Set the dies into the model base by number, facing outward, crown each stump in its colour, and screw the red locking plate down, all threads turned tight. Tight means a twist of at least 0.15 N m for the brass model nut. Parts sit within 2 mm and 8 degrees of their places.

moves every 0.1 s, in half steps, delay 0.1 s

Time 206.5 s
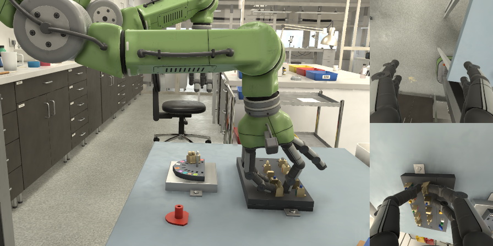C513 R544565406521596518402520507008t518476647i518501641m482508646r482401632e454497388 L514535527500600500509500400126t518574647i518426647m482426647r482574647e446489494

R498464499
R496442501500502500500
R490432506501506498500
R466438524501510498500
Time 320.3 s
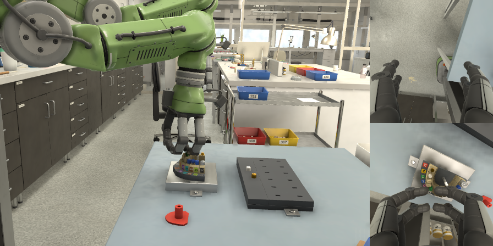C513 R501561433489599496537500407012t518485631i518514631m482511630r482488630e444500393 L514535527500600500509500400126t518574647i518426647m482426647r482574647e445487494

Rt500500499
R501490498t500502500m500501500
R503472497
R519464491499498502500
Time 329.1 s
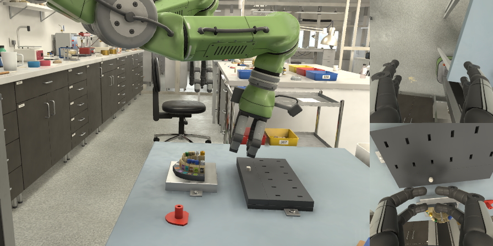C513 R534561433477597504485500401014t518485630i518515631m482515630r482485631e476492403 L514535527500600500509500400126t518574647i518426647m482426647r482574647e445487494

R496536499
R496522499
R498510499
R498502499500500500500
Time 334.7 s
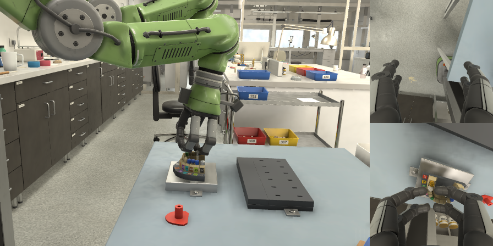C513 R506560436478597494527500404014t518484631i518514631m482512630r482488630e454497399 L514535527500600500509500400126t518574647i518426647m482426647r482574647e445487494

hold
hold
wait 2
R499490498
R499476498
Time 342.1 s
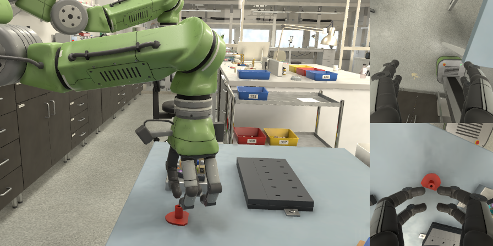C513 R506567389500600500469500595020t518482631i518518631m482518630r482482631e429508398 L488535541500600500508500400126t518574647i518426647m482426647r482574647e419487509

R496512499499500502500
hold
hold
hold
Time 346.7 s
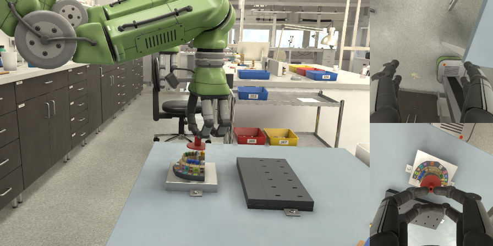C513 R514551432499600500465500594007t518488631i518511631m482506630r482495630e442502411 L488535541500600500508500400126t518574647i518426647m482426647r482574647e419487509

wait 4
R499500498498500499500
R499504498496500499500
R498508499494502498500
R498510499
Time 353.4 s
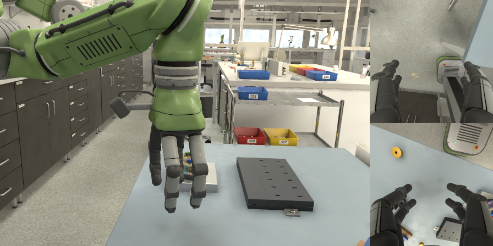C513 R499553370500600501471499596067t518454647i518538647m482537647r482459647e427506395 L488535541500600500508500400126t518574647i518426647m482426647r482574647e419487509

R453504395t500508500i500488500m500489500r500512500
R459518416498502501500t500511500i500494500m500494500r500512500
R469534439t500512500i500495500m500495500r500506500
R483546466498502501500t500512500r500505500
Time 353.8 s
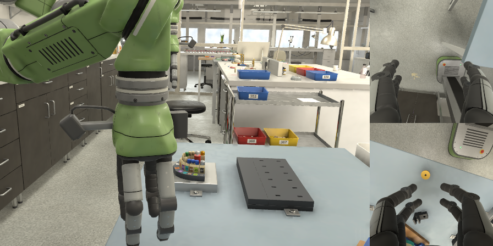C513 R490556351500600501473499596045t518466647i518526647m482526647r482473647e425506390 L488535541500600500508500400126t518574647i518426647m482426647r482574647e419487509

R493546488498502499500t500503499i500492498m500493498r500508498
R498540499t500510497i500482494m500483494r500519494
R499526502t500502499i500498499m500498499r500503499
R499512502t500502500i500505501m500505501r500495501
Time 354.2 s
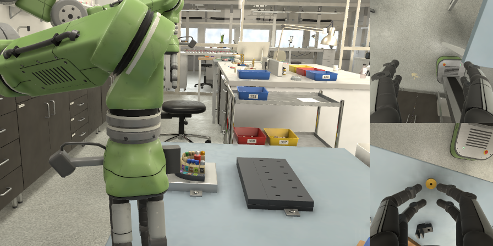C513 R489565348500600500474500597023t518476645i518515644m482515644r482485644e424507389 L488535541500600500508500400126t518574647i518426647m482426647r482574647e420487509

Rt500499502i500510503m500510503
hold
hold
R498510499
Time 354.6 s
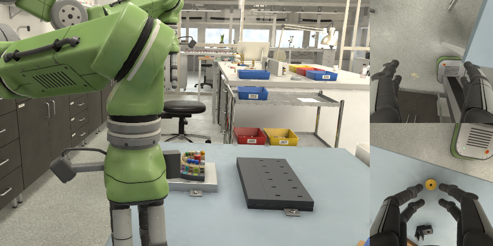C513 R489566348500600500474500597031t518476647i518523646m482523646r482477646e424507390 L488535541500600500508500400126t518574647i518426647m482426647r482574647e419487509

R496518499
R496520499
R498516499
hold
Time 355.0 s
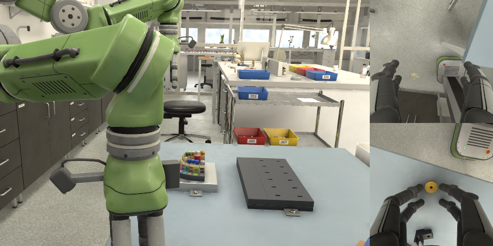C513 R489569347500600500474500597031t518477647i518523646m482524646r482476646e424508390 L488535541500600500508500400126t518574647i518426647m482426647r482574647e420487509

hold
R498498499
hold
Rt500504499i500497500m500498500r500502500
Rt500506499i500495500m500496500r500505500
Rt500506500
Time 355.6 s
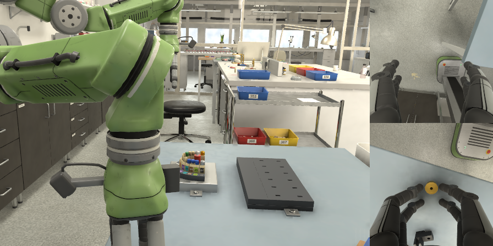C513 R489570347500600500474500597030t518477647i518523647m482523646r482477646e424508390 L488535541500600500508500400126t518574647i518426647m482426647r482574647e419487509

Rt500504500i500495500m500496500r500505500
Rt500499500i500501500m500496500r500505500
Ri500500499m500496500
Rm500496500r500505500
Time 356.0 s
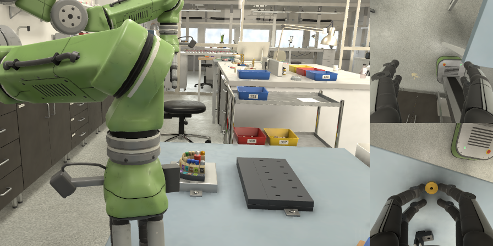C513 R489570347500600500474500597023t518481647i518520647m482519646r482482646e424508390 L488535541500600500508500400126t518574647i518426647m482426647r482574647e420487509

Rm500496500r500505500
Rm500496500r500505500
Ri500501500m500496500r500505500
Rm500496500r500505500
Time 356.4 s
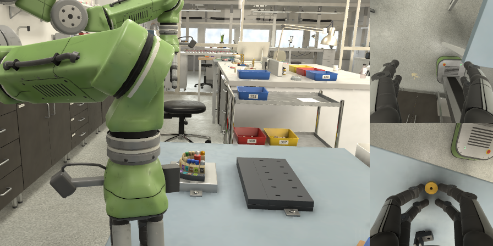C513 R489570347500600500474500597024t518480647i518521646m482514646r482488647e424508390 L488535541500600500508500400126t518574647i518426647m482426647r482574647e420487509

Rm500496500r500505500
Rm500496500r500505500
Rm500496500r500504500
Rm500495500
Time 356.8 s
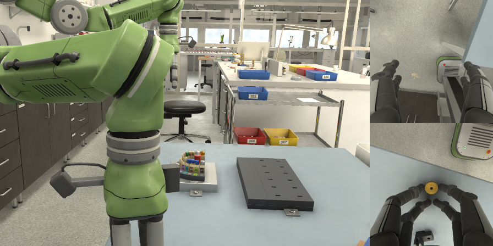C513 R489570347500600500474500597025t518480646i518521646m482510646r482493647e424508390 L488535541500600500508500400126t518574647i518426647m482426647r482574647e420487509

Rm500495500
Rt500504499i500496499m500495498r500506497
Rt500509497i500488496m500488494r500514493
Rt500504500i500496500m500497499r500502499
Rt500502499i500496499m500493497r500506497
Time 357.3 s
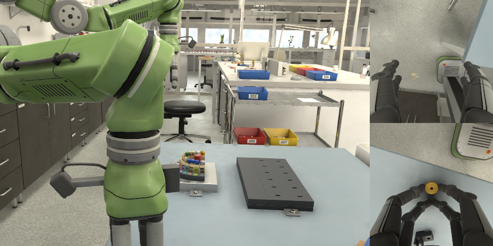C513 R489570347500600500474500597021t518482646i518520646m482507646r482495646e424508390 L488535541500600500508500400126t518574647i518426647m482426647r482574647e420487509

Rt500507498i500489497m500486494r500514494
Rt500513495i500481493m500479489r500521489
hold
Rt500513495i500481493m500479489r500521489
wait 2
R498482501
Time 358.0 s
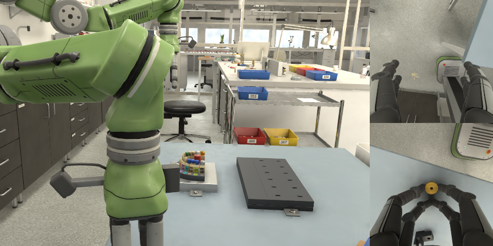C513 R489570347500600500474500597020t518483646i518519646m482506646r482496646e424508390 L488535541500600500508500400126t518574647i518426647m482426647r482574647e420487509

R498460501500498500500
R498436506500478500500
R500422515500454500500
R509420540500434500500
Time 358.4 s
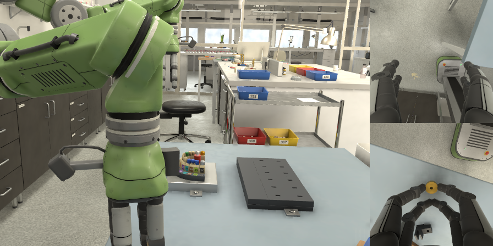C513 R489563348500600500469500595020t518483646i518519646m482506646r482496646e424507390 L488535540500600500508500400126t518574647i518426647m482426647r482574647e420487509

R522432569500424500500
R531460596500418500500
R533484609501418502500
R531498617501418502500i500482492m500478489r500521489
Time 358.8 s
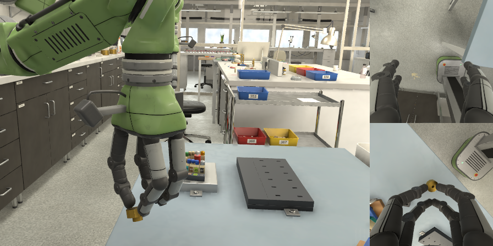C513 R493550360501600499426501568014t518487645i518517646m482506646r482496646e424504393 L488535541500600500508500400126t518574647i518426647m482426647r482574647e420487509

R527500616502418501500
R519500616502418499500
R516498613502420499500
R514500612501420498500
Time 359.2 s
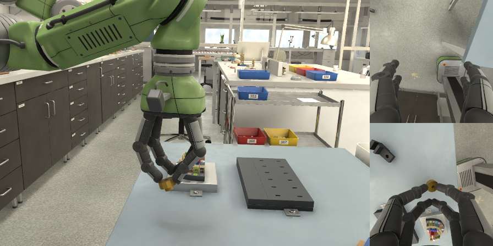C513 R499550384500600500401500516014t518487645i518517646m482506647r482495647e425503398 L488535541500600500508500400126t518574647i518426647m482426647r482574647e420487509

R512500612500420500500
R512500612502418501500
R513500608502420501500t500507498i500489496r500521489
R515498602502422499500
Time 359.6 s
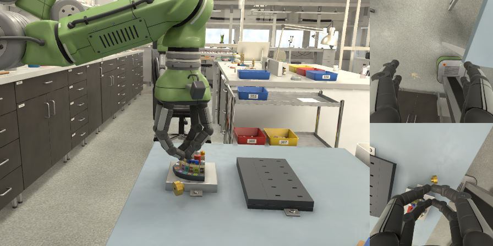C513 R502550407499600499408499460000t518493643i518505641m482506647r482495647e427502402 L488535541500600500508500400126t518574647i518426647m482426647r482574647e419487509

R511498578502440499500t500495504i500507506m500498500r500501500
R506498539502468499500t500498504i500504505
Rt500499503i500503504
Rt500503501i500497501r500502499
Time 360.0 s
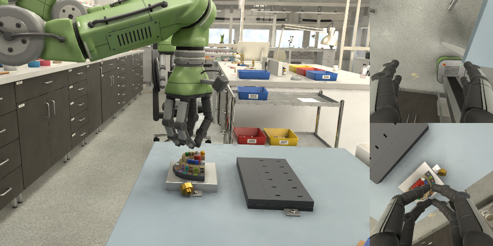C513 R505550423500600499433499426003t518490646i518509646m482507648r482494648e430500406 L488535541500600500508500400126t518574647i518426647m482426647r482574647e419487509

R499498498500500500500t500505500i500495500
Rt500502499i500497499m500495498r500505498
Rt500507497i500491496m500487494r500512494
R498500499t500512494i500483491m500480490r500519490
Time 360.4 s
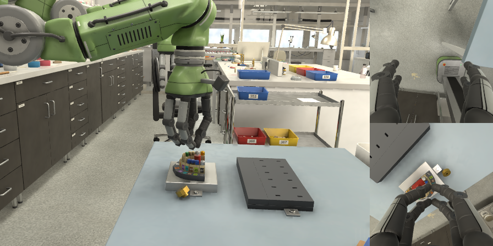C513 R505549423500600499433500425000t518493647i518507647m482507648r482494648e430500406 L488535541500600500508500400126t518574647i518426647m482426647r482574647e419487509

Rm500480490r500519490
Rt500504498i500494497m500492496r500508496
Rt500501499i500497499m500494497r500506497
Rm500495497r500505497
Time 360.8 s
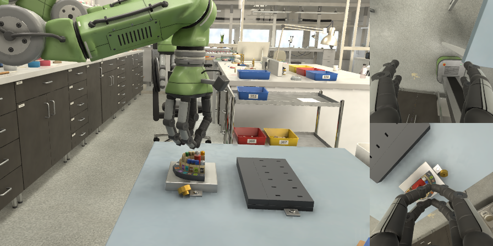C513 R505550423500600499433500426000t518495646i518506646m482505647r482494647e430500406 L488535541500600500508500400126t518574647i518426647m482426647r482574647e419487509

R498500499500510500500t500501499i500498499m500496498r500504498
R499500498501536498500t500495500i500504500m500503499r500497499
R501500496499560498500t500487501i500513501m500513500r500487500
R502500494499572496500t500484501i500517501m500518500r500482500
